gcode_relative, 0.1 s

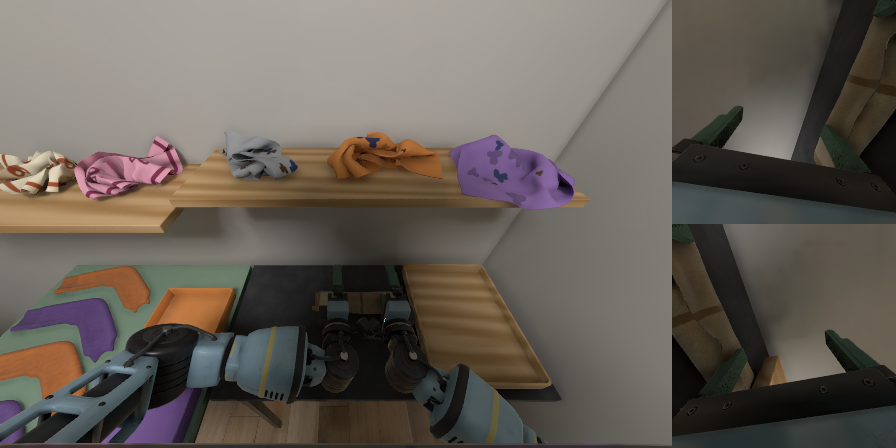R 513 -141 83, 99 -1 -14, 14 -1 99, 109. L 514 -2 83, 99 1 -13, -13 1 -99, 109. Base. Head 0 42. Camera 165 0 621, 74 0 -67, 0 -100 0

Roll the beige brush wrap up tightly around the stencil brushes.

T1 G91 G1 X2.6 Y-0.1 Z0.0 A0.0 B0.0 C0.0 S110.0
T2 G91 G1 X2.6 Y0.3 Z-0.2 A0.0 B0.0 C0.0 S109.6
